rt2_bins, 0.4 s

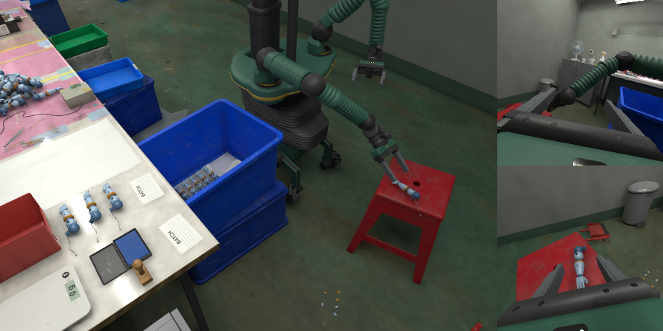R 743 -105 527, 80 -8 -60, -11 -99 0, 74. L 427 63 766, 42 -91 -7, -91 -42 -3, 110. Base. Camera 1062 -1226 1617, -54 46 -71, 69 72 -5

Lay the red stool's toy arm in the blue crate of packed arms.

0 142 128 120 128 128 125 114 128 128 128 128 128 128 0 128 128 128
